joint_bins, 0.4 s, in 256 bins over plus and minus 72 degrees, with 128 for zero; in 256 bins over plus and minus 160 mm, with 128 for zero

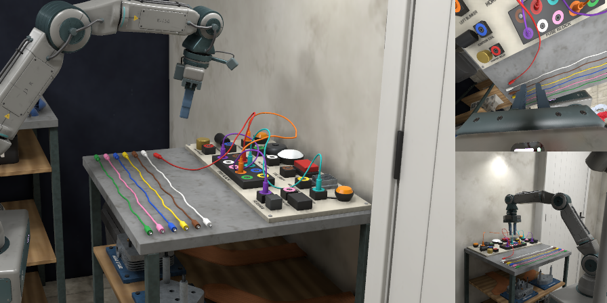R joints -15 31 8 68 2 92 32, 557 207 148, -21 3 -98, -17 -99 0, 18. Torso joints 371. Base. Camera 314 -1588 606, 18 94 -29, 98 -19 2

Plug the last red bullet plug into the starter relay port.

136 132 129 143 171 121 168 43 128 128 128 128
